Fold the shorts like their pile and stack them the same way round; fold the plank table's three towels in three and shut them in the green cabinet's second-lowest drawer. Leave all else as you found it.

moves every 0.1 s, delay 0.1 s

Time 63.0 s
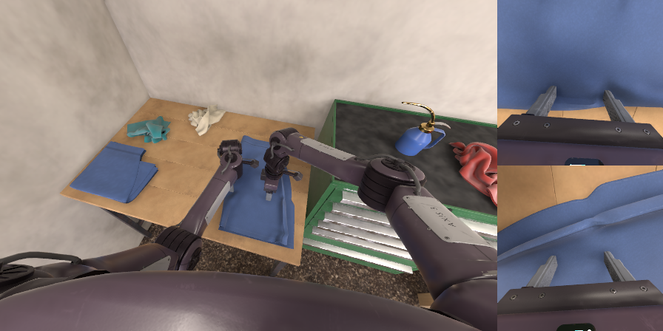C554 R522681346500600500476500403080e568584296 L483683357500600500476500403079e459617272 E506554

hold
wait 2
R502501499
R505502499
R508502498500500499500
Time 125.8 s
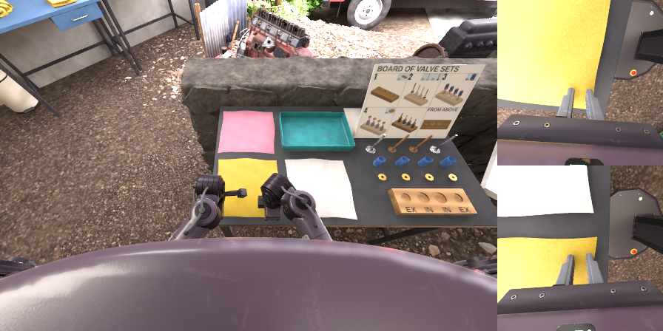C560 R518677301500600500501500400019e560623223 L473677302500600500501500400019e432622224 E500560

R500501499500500500497 L500502499500500500497
hold
R500501499500500500497 L500502499500500500497
hold
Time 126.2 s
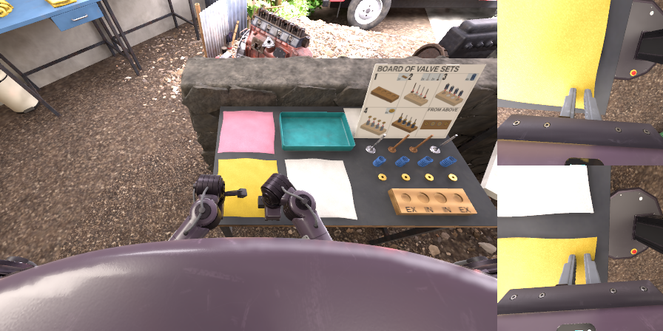C560 R518677301500600500501500400013e560623223 L473677302500600500501500400013e432622224 E500560

R500501499500500500497 L500502499500500500497
hold
R500501500500500500497 L501502499500500500497
hold
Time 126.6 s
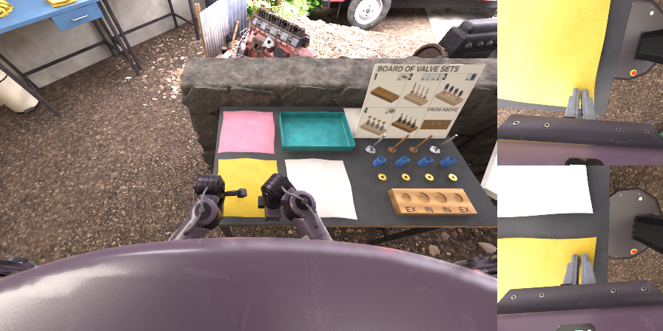C560 R518677301500600500501500400004e560623223 L473677302500600500501500400003e432622224 E500560

L500502500
R500502500
hold
hold
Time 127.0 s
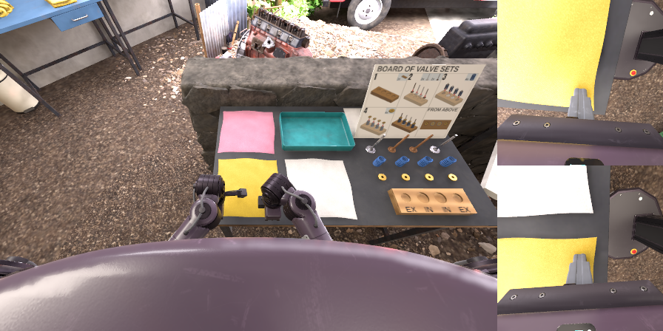C560 R518677301500600500501500400000e560623223 L473677302500600500501500400000e432622224 E500560

R500502499
R500502498 L500503498
R500502496 L500502497
R500502495 L500502495
R500502493 L500502494
R500502492 L500503492
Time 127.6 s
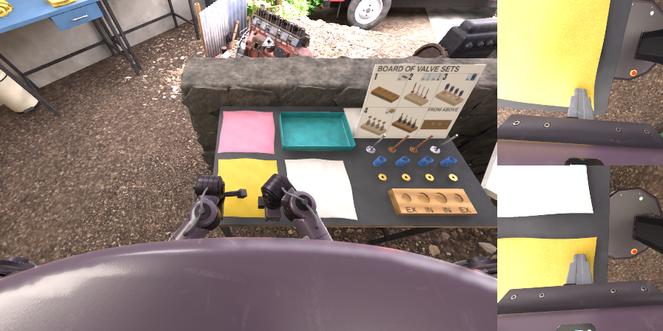C560 R518677300500600500501500400000e560622222 L473677301500600500501500400000e431622223 E500560

R500502492 L500503491
R500502492 L500503490
R500502492 L500503491
hold
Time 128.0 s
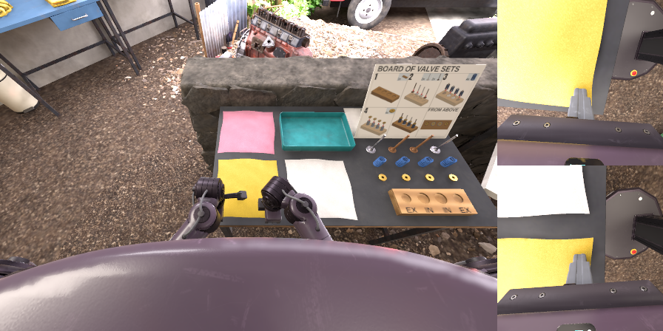C560 R518677299500600501501501400000e562622221 L473677300500600501501501400000e430622222 E500560

hold
hold
R499498495 L501501495
R499494494 L501499495
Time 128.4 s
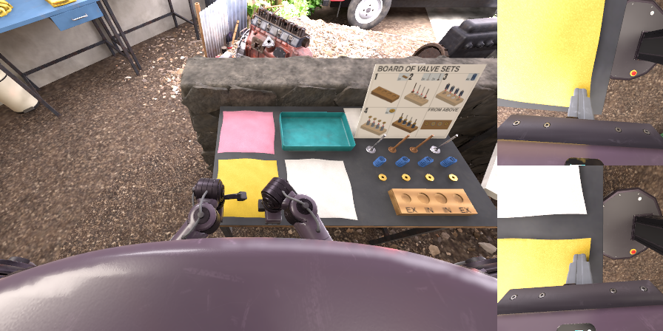C560 R518677298500600500501500400000e562622220 L473677299500600501501501400000e430621222 E500560

R499493494 L501497497
R500496493500499500500 L500494500499500500500
R500499491 L500493501
R500500490 L501493501
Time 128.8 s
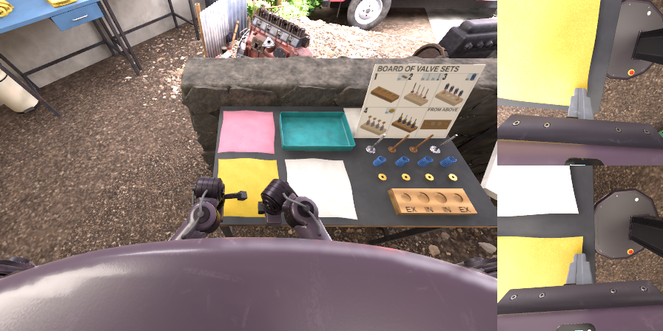C560 R518675295500600500502500400000e562622219 L473676299500600500501500400000e429622223 E500560

R500501489 L501494501
R500502489 L500495501
R500502493
hold
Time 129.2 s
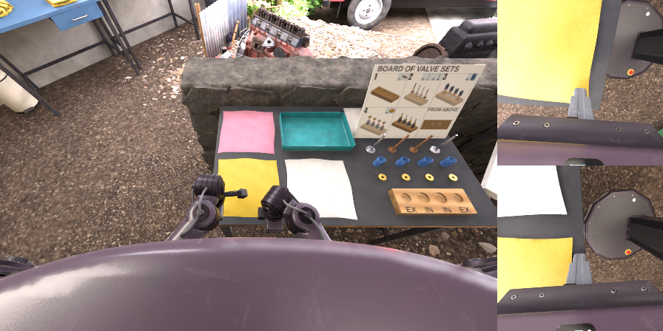C560 R518676291500600500502500400000e565620216 L473673300500600499501499400000e429622224 E500560

hold
hold
R500501499
R500502499
hold
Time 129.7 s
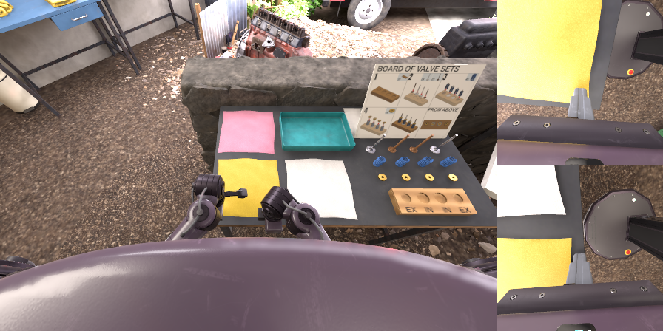C560 R518676291500600500502500400000e565620216 L473673300500600499501499400000e429622224 E500560

R501501499
R500501499
R500501499
R500501500
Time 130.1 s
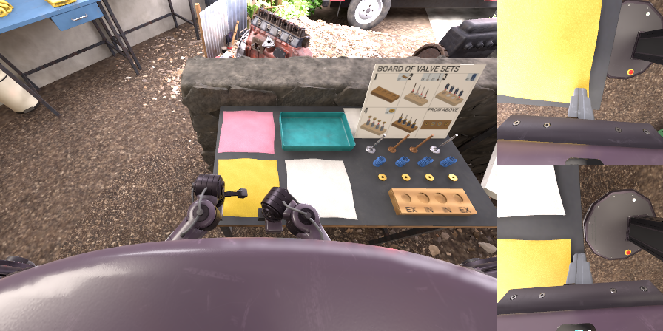C560 R518677291500600500502500400000e566620216 L473673300500600499501499400000e429622224 E500560

R500501500
R500502500
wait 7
R500501499
hold
hold
R500502499
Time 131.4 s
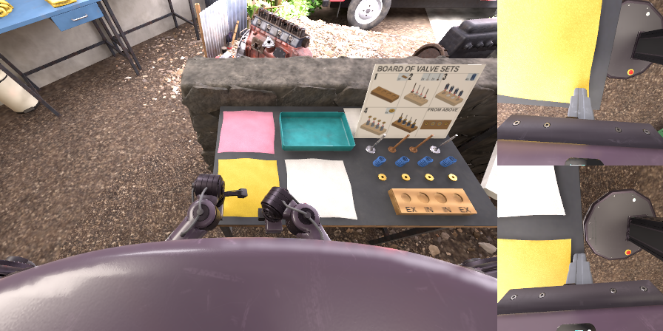C560 R518677291500600500502500400000e565620216 L473673300500600499501499400000e429622225 E500560

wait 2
R500501502
R501501505
R502500508500501500500
R504499510
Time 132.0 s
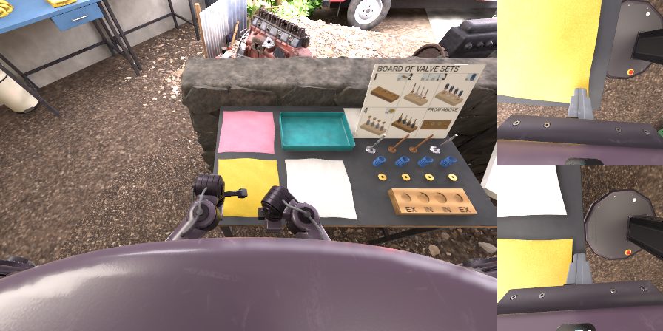C560 R518677292500600500502500400000e565621217 L473673300500600499501499400000e429622225 E500560

R505499508
R506499505
R507500505
R507500505
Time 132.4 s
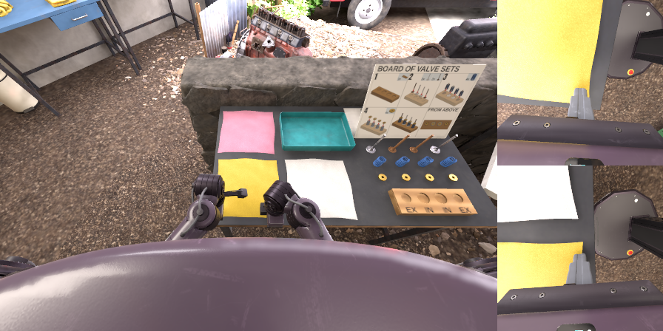C560 R520677295500600499501499400000e562621217 L473673300500600499501499400000e429622224 E500560

R508499505
R508499505
R508500504
R506500502
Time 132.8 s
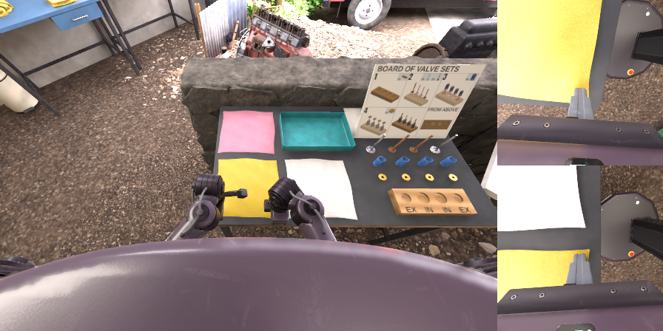C560 R523677298500600499501499400000e561621218 L473673300500600499501499400000e429622224 E500560

R503499500
hold
hold
hold
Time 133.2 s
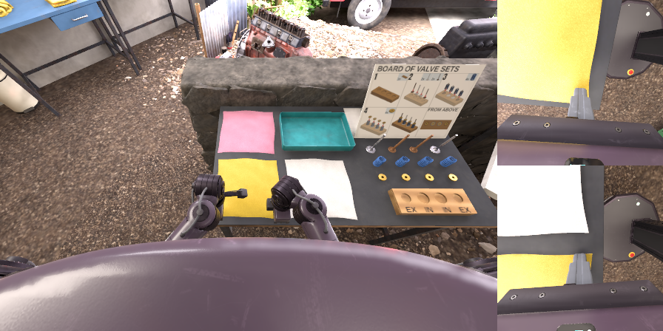C560 R525677299500600500501500400000e560621218 L473673300500600499501499400000e429622224 E500560

R501487500503500500540 L495489500503500500540
R503474501506500500540 L489478500507500500540
R505466501509500500540 L486471500510500500540
R508462502511500500540 L484467500511500500540
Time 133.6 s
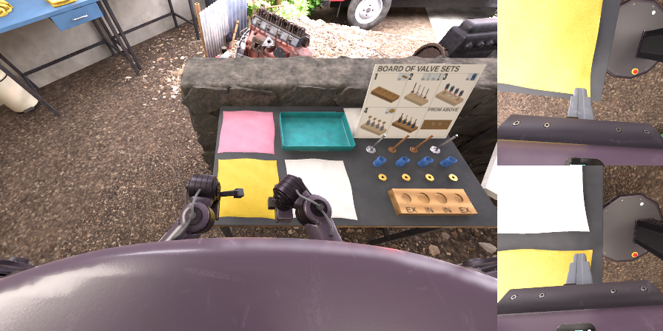C560 R526669299500600506501506400000e561621216 L470667300500600506501506400005e424620223 E500560

R513461503512500500540 L484466501511500500538
R517462504512500500529 L484467502511500500500
R518467504511500500500 L486470502510500500500
R517474503509500500500 L489475501509500500500
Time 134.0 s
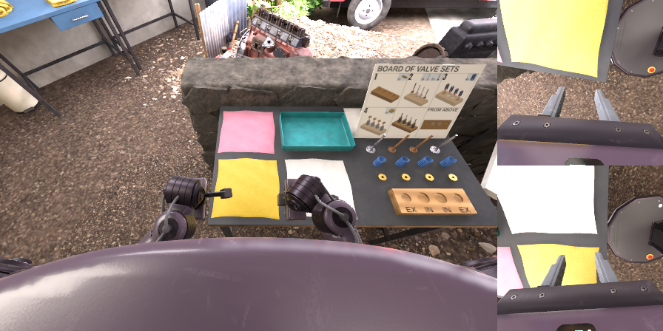C560 R532653301500597524501524403050e568618211 L463652301500597523501523403050e411615221 E500560

R511485501505500500500 L494486500
L498495500
hold
hold
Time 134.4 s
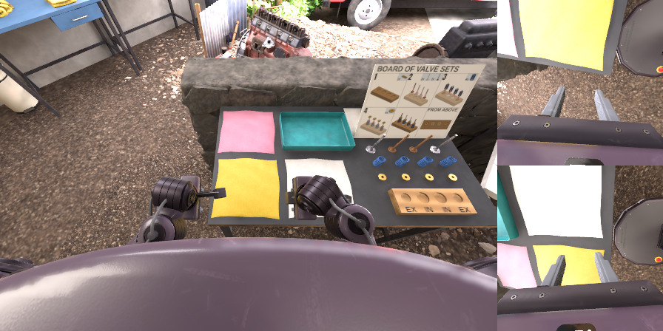C560 R536647302500595530501530405050e570616207 L461647302500596529501529404050e406612220 E500560

hold
hold
L500500498
R501500498 L499500498
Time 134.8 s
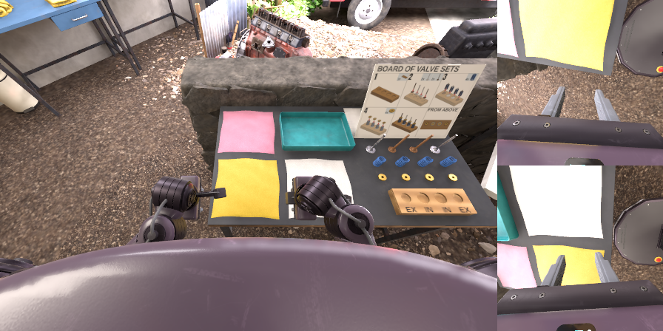C560 R536647302500595530501530405050e570616207 L461647301500596529501529404050e406612220 E500560

R501500498
L500500499501500500500
L501500499
hold
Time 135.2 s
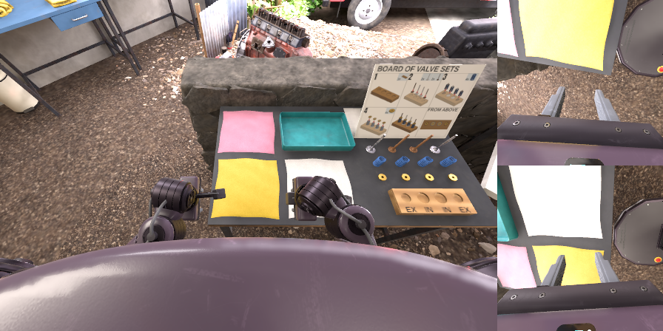C560 R536647302500595530501530405050e570616207 L460647301500596529501529404050e405611219 E500560

L500499499 E509492
E532469
E564436
E596404
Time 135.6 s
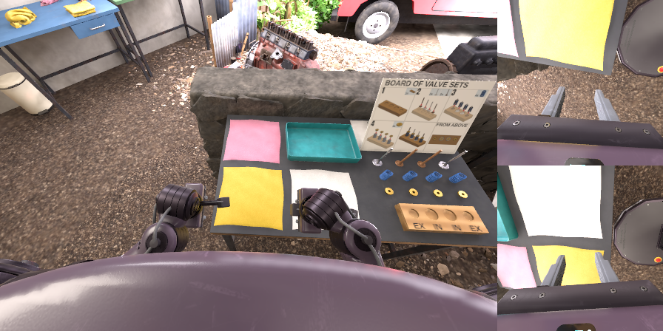C556 R541649298502595530494530405050e568617200 L466649303502596529494529405050e404613225 E504556

E616385
E619382
E604396
E573426
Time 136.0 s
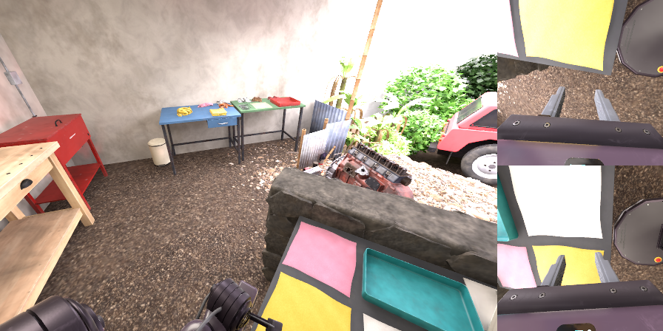C528 R567659266515595525450530419050e546627167 L503659306516596525450529418050e412623266 E532528

hold
hold
hold
hold
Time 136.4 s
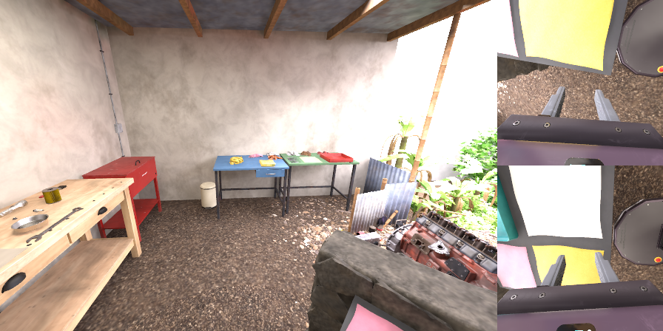C517 R573663253520595522436530429050e534632159 L517663304520596522436529429050e421627281 E543517

hold
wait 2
B498500503
B491501514
B482501528
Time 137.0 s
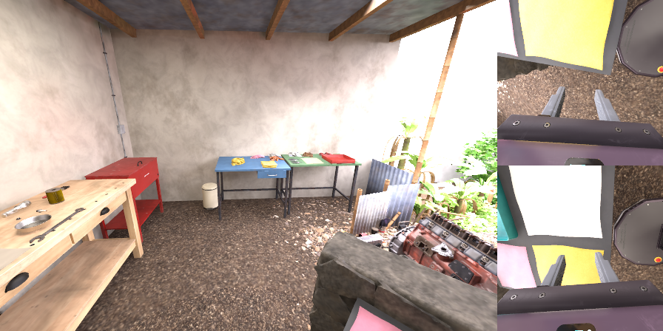C517 R573664252520596522436530430050e533632159 L517663303520596522436529429050e421627281 E543517

B472501542
B465501553
B459501562
B455500568
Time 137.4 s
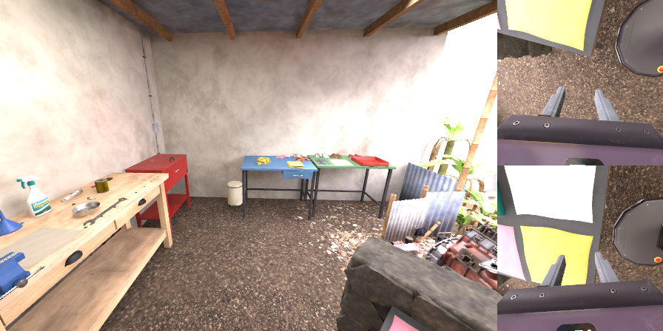C517 R573663252520595522436530429050e534631158 L517663303520596522436529429050e424627284 E543517

B453500571
B454500570
B457501566
B462501560
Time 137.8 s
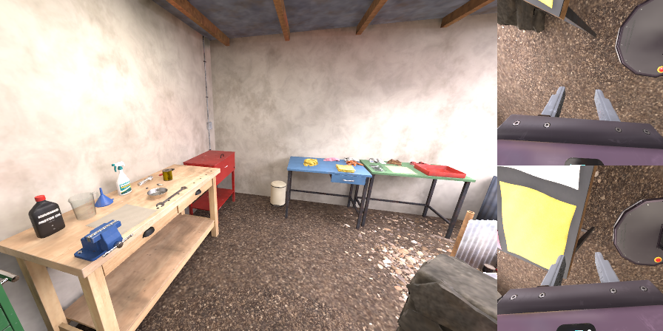C517 R573663252520595522436530430050e535632160 L518663303520596522436530429050e425627285 E543517

B468500550
B476500538
B485501524
B494501510
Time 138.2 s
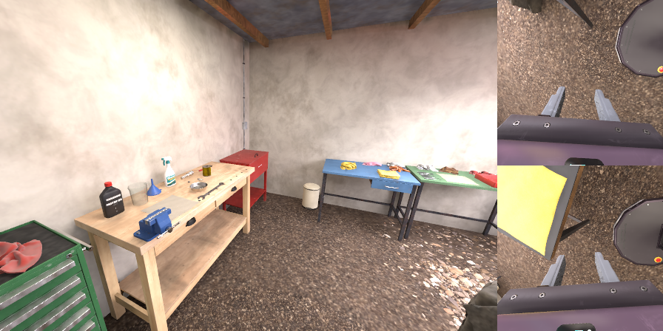C517 R574663253520595522436530430050e535632160 L518663304520595522436530429050e424627283 E543517

B498501503
B498503506
B495505513
B492506519
